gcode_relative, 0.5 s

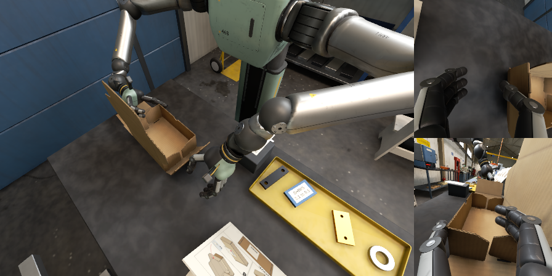R 516 -124 86, 2 100 -8, 97 0 25, 90, tips 0 -77 144, 23 30 147, 0 31 147, -23 52 146. L 582 231 88, 49 -33 -81, -3 -93 36, 59, tips 0 39 145, 23 -37 147, 0 -37 147, -23 -37 147. Base. Camera 707 421 632, -38 -42 -82, -69 72 -5

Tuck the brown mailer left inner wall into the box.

T1 G91 G1 X0.0 Y0.0 Z0.0 A0.0 B0.0 C0.0 S87.3
T2 G91 G1 X-3.9 Y-86.5 Z33.4 A-6.1 B-10.4 C5.4 S59.0
